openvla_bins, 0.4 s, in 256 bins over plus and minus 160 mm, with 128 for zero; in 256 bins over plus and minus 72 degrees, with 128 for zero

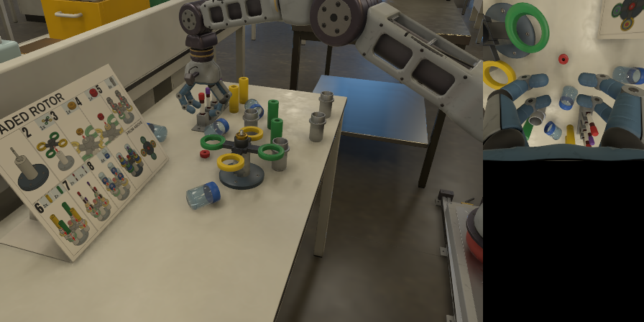R -100 -133 1115, 0 85 52, -95 -16 27, 40, tips 18 -28 131, 18 28 131, -18 28 130, -18 -28 130. Base. Camera 601, 0 -85 -52

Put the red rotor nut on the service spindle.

128 139 135 128 128 128 82 128 128 128 128 128 128 128 128 128 128 128 128 128 128 128
